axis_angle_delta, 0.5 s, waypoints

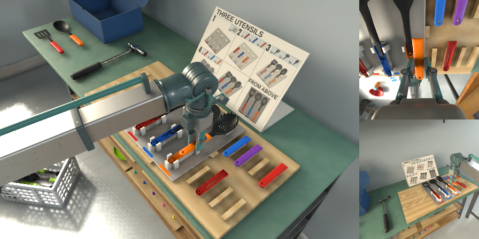R 829 -191 106, 0 0 -100, 1 -100 0, 21. Base. Camera 433 -600 776, 44 54 -71, 77 -63 0

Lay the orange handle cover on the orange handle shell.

position: -2.4 2.6 -2.3; rotation: 0.55 0.66 0.52 0.5; gripper: 0.0
base: 0.0 0.0 0.0
